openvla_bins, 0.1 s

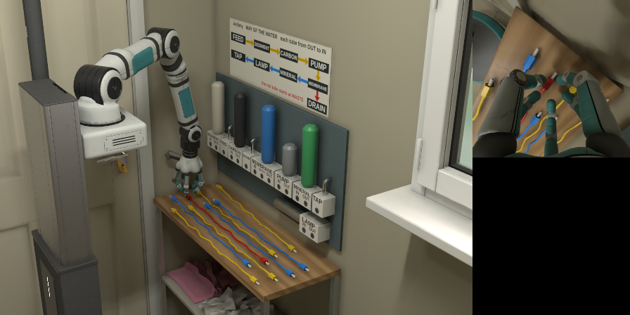R -190 120 2627, -7 87 49, 98 -4 21, 39, tips 0 -28 147, 27 -8 147, 16 22 147, -16 22 147, -27 -8 147. Base. Camera 1956, -1 -93 -38

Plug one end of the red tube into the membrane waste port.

128 129 129 128 128 128 64 128 128 128 128 128 128 128 128 128 128 128 128 128 128 128 128 128 128
